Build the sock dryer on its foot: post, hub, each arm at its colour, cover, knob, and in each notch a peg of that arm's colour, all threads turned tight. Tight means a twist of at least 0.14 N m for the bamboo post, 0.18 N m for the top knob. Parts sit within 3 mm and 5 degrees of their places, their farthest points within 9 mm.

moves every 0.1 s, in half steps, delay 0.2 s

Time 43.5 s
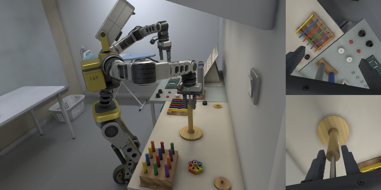C524 R546617457500600500412500548033e496548407 L528576549500600500470500595110e489532609

R500500500500428500500
R500500500500404500500e500502500
R500500500500392500500
R500500500498390501500e503506500
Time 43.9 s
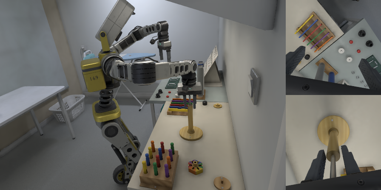C524 R546617457500600500400500499033e496548407 L528576549500600500470500595110e489532609

R500500500498388501500
R500500500500388500500
R500500500500388500500
R500500500500390500500
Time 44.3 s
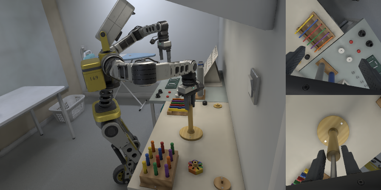C524 R546617457500600500433500426033e496548407 L528576549500600500470500595110e489532609

R500500500500390500500
R500500500500388500500
R500500500500388500500e500506500
R500500500501388502500
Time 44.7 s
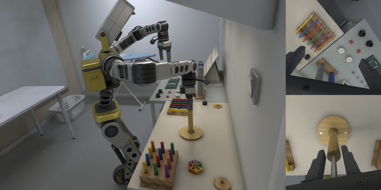C524 R546617457500600500510500400033e496548407 L528576549500600500470500595110e489532609

R500500500501388502500
R500500500500390500500
R500500500500390500500
R500500500500388500500e499504498
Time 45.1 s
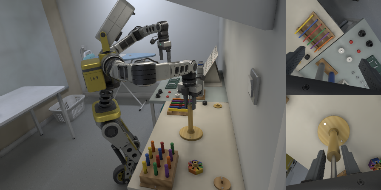C524 R546617457500600500580500440033e496548407 L528576549500600500470500595110e489532609

R500500500500388500500
R500500500500388500500
R500500500500388500500
R500500500500390500500e503508500
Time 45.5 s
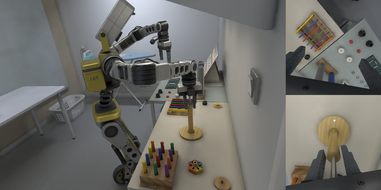C524 R546617457500600500598500519033e496549407 L528576549500600500470500595110e489532609

R500500500500390500500
R499502498500388500500
R500500500500388500500
R501500502500390500500
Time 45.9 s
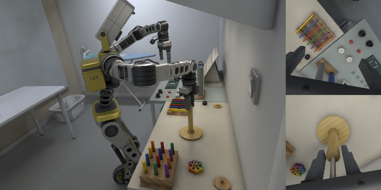C524 R546617457500600500552500586033e495550407 L528576549500600500470500595110e489532609

R500500500498390501500
R500500500498390501500
R500500500500406500500e499508498
R500500500500430500500
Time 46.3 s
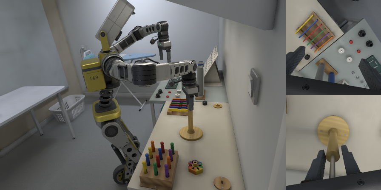C524 R546617457500600500472500596033e496549407 L528576549500600500470500595110e489532609

R500500500500460500500
hold
R500500500
R499500498500500500467
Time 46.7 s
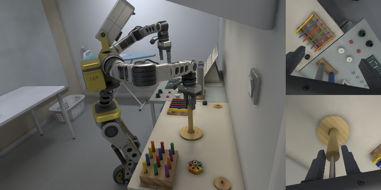C524 R546617457500600500442500581033e496550407 L528576549500600500470500595110e489532609

hold
R498500501
hold
R498500501501502502500
R498500501501520502500
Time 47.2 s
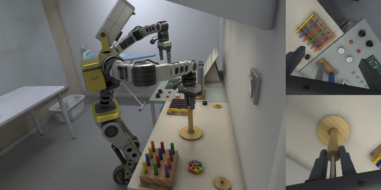C524 R546617457500600500442501581024e496550407 L528576549500600500470500595110e489532609

R498500501500542500500
R498500501500570500500
R498500501500596500500
R498500501500610500500
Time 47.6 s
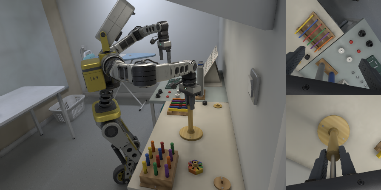C524 R546617457500600500469500595024e496549407 L528576549500600500470500595110e489532609

R498500501500612500500
R498500501500612500500e497504497
R498500501500612500500
R498500501500612500500
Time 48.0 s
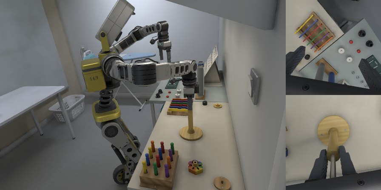C524 R546617457500600500548500588024e496549407 L528576549500600500470500595110e489532609

R500500503500612500500
R500500503500612500500
R500500503499612498500e497502497
R500500503499612498500
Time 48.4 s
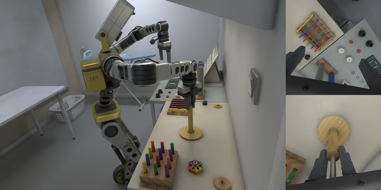C524 R546617457500600500597500524024e496549407 L528576549500600500470500595110e489532609

R500500503500612500500
R500500503500612500500
R500500503499614498500
R500500503499614498500e499500498
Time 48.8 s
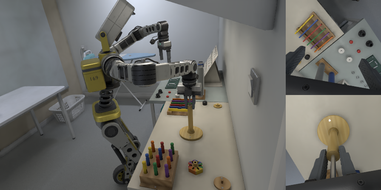C524 R546617457500600500583500444024e496549407 L528576549500600500470500595110e489532609

R501500502499612498500
R501500502499612498500
R501500502499612498500
R501500502499612498500e499500498
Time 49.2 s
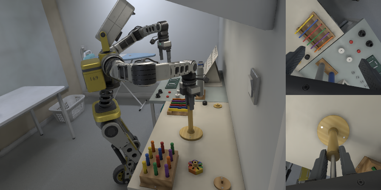C524 R546617457500600500514500401024e496548407 L528576549500600500470500595110e489532609

R501500502499612498500
R501500502499612498500
R501500502499612498500
R501500502499612498500e500500500
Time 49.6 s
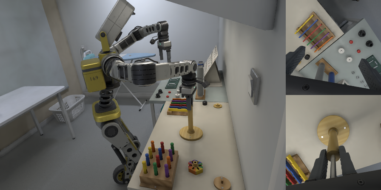C524 R546617457500600500436500423024e496548407 L528576549500600500470500595110e489532609

R500500500500612500500
R500500500500612500500
R500500500500610500500
R500500500500592500500e501498502
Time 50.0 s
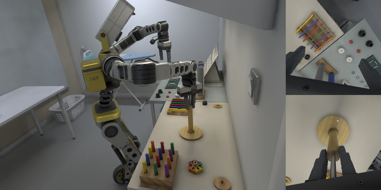C524 R546617457500600500400500496024e496548407 L528576549500600500470500595110e489532609

R500500500500570500500
R500500500500540500500
hold
R500500500500502500500
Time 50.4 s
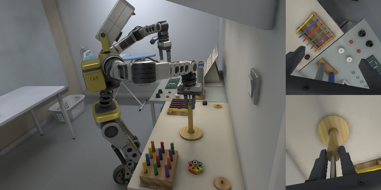C524 R546617457500600500412500547024e496548407 L528576549500600500470500595110e489532608

hold
R500500500500500500510
R500500500500500500509
hold
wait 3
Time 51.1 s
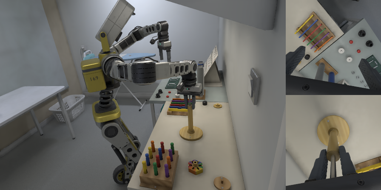C524 R546617457500600500412500548024e496547407 L528576549500600500470500595110e489532608

hold
R500500500500482500500
R500500500500460500500
R500500500500434500500e503508500
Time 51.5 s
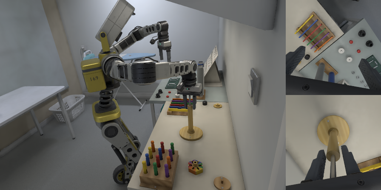C524 R546617457500600500410500543033e496547407 L528576549500600500470500595110e489532608

R500500500500410500500
R500502500500398500500
R500500500500396500500
R500500500500396500500
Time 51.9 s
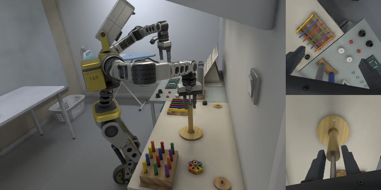C524 R546618457500600500401500483033e496548407 L528576549500600500470500595110e489532609

R500500500500396500500
R500500500500396500500e499504498
R500500500500396500500
R500500500500396500500
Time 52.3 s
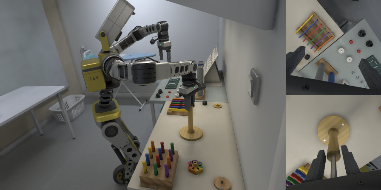C524 R546617457500600500442500419033e496548407 L528576549500600500470500595110e489532609

R500498500500396500500
R500500500500396500500
R500500500500396500500e497504497
R500500500500396500500
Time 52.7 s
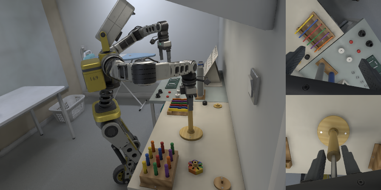C524 R546617457500600500515500401033e496548407 L528576549500600500470500595110e489532609

R500500500500396500500
R500500500500396500500
R500500500500396500500e499504498
R500500500500394500500
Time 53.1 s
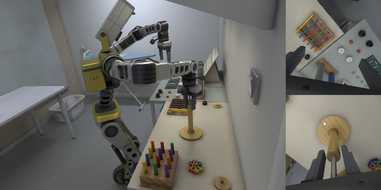C524 R546617457500600500580500440033e496548407 L528576549500600500470500595110e489532609

R500500500500394500500
R500500500500396500500
R500500500498396501500e503504500
R500500500498396501500
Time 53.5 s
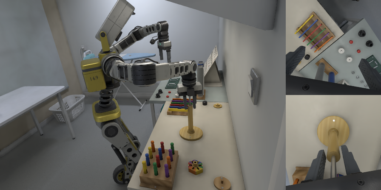C524 R546617457500600500599500515033e496549407 L528576549500600500470500595110e489532609

R500502500501396502500
R500500500501396502500
R500500500500396500500
R500500500500396500500
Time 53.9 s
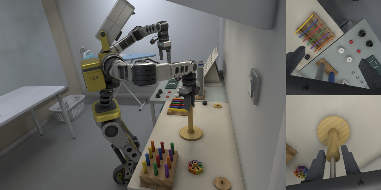C524 R546617457500600500560500580033e496549407 L528576549500600500470500595110e489532609

R500500500500398500500
R500500500500414500500e499506498
R500500500500434500500
R500500500500462500500
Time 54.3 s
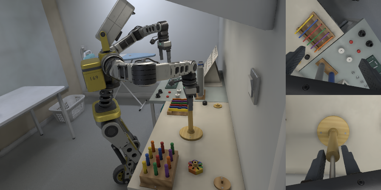C524 R546617457500600500492500600033e496549407 L528576549500600500470500595110e489532609

R500500500500486500500
hold
R500500500500500500467
hold
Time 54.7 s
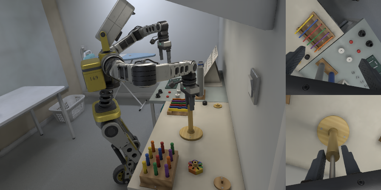C524 R546617457500600500474500597033e496550407 L528576549500600500470500595110e489532609

hold
hold
R498500501500502500500
R498500501500518500500
R498500501500540500500
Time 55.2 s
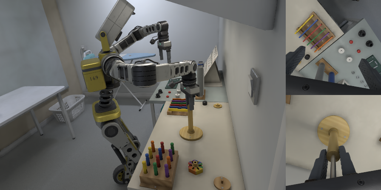C524 R546617457500600500475500597024e496549407 L528576549500600500470500595110e489532609

R498500501500568500500
R500500503500590500500
R500500503500602500500
R498500501500606500500e499506498
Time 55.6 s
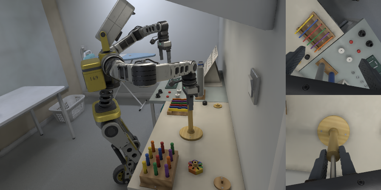C524 R546618457500600500512500599024e496549407 L528576549500600500470500595110e489532609

R498500501500606500500
R498500501500604500500
R500500503500604500500
R500500503500606500500
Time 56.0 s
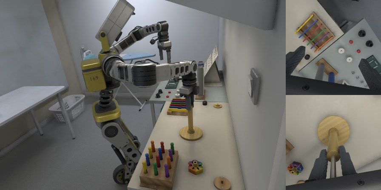C524 R546618457500600500578500563024e496549407 L528576549500600500470500595110e489532609

R500500503500606500500
R500500503499606498500e497502497
R500500503499606498500
R500500503500606500500
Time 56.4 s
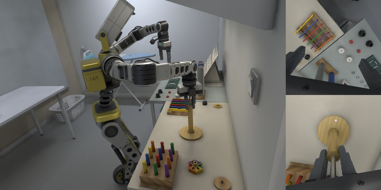C524 R546618457500600500599500490024e496549407 L528576549500600500470500595110e489532609

R500500503500606500500
R500500503500606500500
R501500502500604500500e499500498
R501500502499604498500
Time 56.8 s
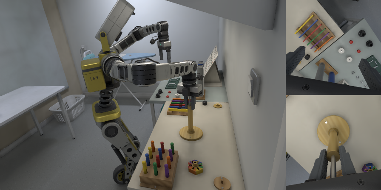C524 R546618457500600500563500423024e496548407 L528576549500600500470500595110e489532609

R500500503499606498500
R501500502500606500500
R501500502500606500500e499500498
R501500502499606498500
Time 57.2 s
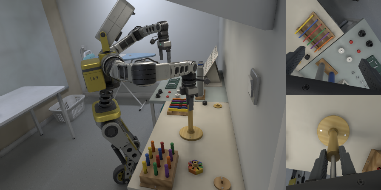C524 R546618457500600500491500400024e496548407 L528576549500600500470500595110e489532609

R501500502500604500500
R501500502500604500500e500498500
R500500500500590500500
R500500500500570500500
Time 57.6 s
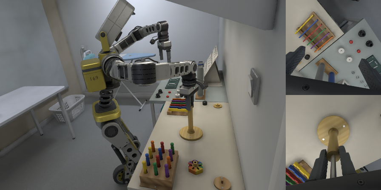C524 R546618457500600500424500435024e496548407 L528576549500600500470500595110e489532609

R501500502500558500500
R501500502500554500500
R500500500500554500500e499502498
R500500500500556500500
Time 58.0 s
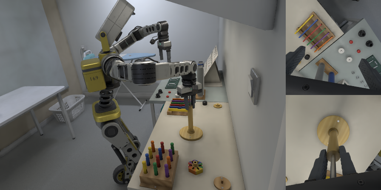C524 R546618457500600500402500480024e496547408 L528576549500600500470500595110e489532609

R500500500500556500500
R500500500500554500500
R500500500500554500500
R499500498500554500500e500504500
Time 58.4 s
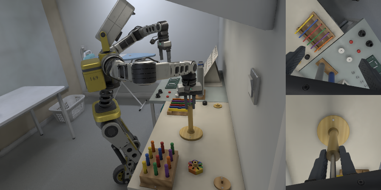C524 R546618457500600500402500519025e496548408 L528576549500600500470500595110e489532609

R499500498500538500500
hold
hold
R500500500500502500515
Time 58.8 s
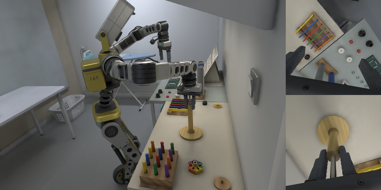C524 R546618457500600500412500547024e496548407 L528576549500600500470500595110e489532609

hold
hold
hold
hold
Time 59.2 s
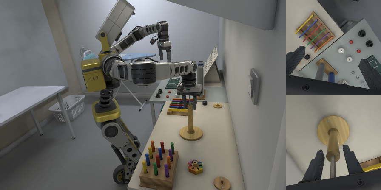C524 R546618457500600500412500548039e496548407 L528576549500600500470500595110e489532609

hold
R500488500
R500472500500500500504
R498448501
R498430501498500501504
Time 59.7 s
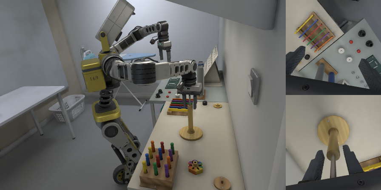C524 R546615457500600500412500548042e495548407 L528576549500600500470500595110e489532609

R500424500
R502430499500500500500e497492500
R499450490
R496472477500500500505
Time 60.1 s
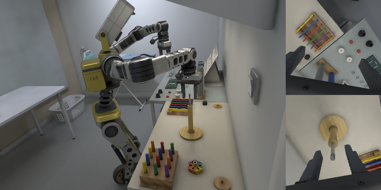C524 R546599457500600500412500548046e494545407 L528576549500600500470500595110e489532609

R492486450500498500500
R487498422500494500505
R484512401498490501500
R483524389498488501505
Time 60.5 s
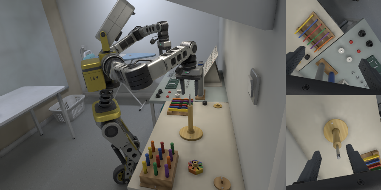C524 R544595447500600500411500546056e488556403 L528576549500600500470500595110e489532609

R481536388498486501500e447592493
R481548390498486501505e441554492
R479558395498486501500e437526490
R482566400497484500505e441514492
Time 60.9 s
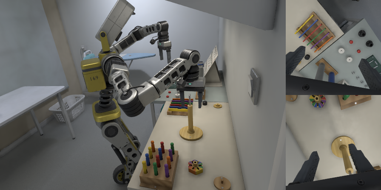C524 R540603423500600501407500537066e477575401 L528576549500600500470500595110e489532609

R486578409497484500500
R488590421497486500505
R491602437499486498500
R491606452499486498503
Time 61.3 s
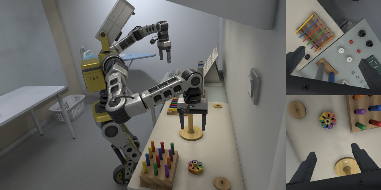C524 R537619404500600500404499527076e467579400 L528576549500600500470500595110e489532609

R494602468497490500500
R496590483498494501500
R499564493
R502538499
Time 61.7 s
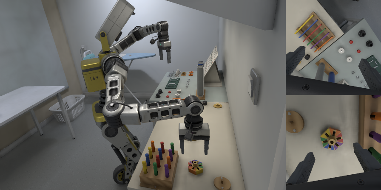C524 R536641396499600500402499519079e464583401 L528576549500600500470500595110e489532609

R501516502
hold
R500500500
hold
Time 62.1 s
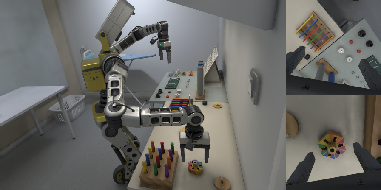C524 R536646396499600500402499519079e465584401 L528576549500600500470500595110e489532609

R500502500500500500497
R503512500
R503524500499500498496
R503532500
R502536499e510498499
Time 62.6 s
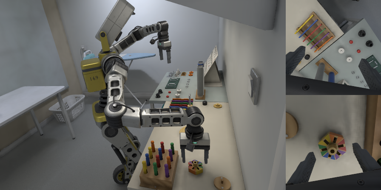C524 R536649396500600499402500519072e465584402 L528576549500600500470500595110e489532609

R502534499
R500528500
R500514500
R500504500500500500497
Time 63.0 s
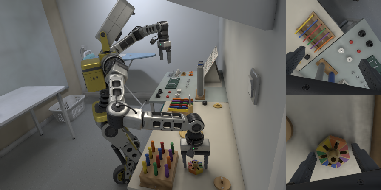C524 R536656396500600499402500519072e466584402 L528576549500600500470500595110e489532609

hold
R500498500500500500460
R500498500500500500460
R500500500500500500490
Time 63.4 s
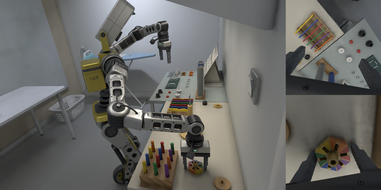C524 R536656396500600499402500519057e467584402 L528576549500600500470500595110e489532609

R500500500500500500490
R500500500500500500490
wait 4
R501486502
R501468502
R500440503500494500500
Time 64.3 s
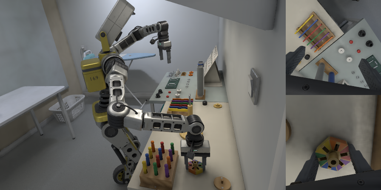C524 R536656396500600499402500519057e466584402 L528576549500600500470500595110e489532609

R500414506501484502500
R503394516501466502500
R505384525500450500500
R507382539500440500500
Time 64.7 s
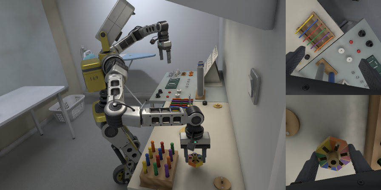C524 R537641397500600500401500510057e465581401 L528576549500600500470500595110e489532609

R507386552501436502500
R511394566501436502500
R513404578500436500500
R515416589500434500500
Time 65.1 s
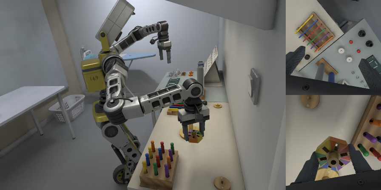C524 R538616406500600500406500466057e469576400 L528576549500600500470500595110e489532609

R516428599501434502500
R518442608501436502500
R520454614500438500500
R520468614500444500500
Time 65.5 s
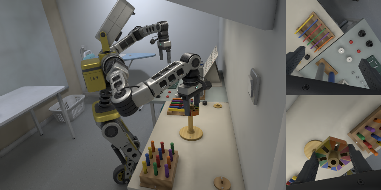C524 R541598427500600499434500425057e481566400 L528576549500600500470500595110e489532609

R519482610503454500500
R515494589503472500500
R510504565502488499500
R507512536
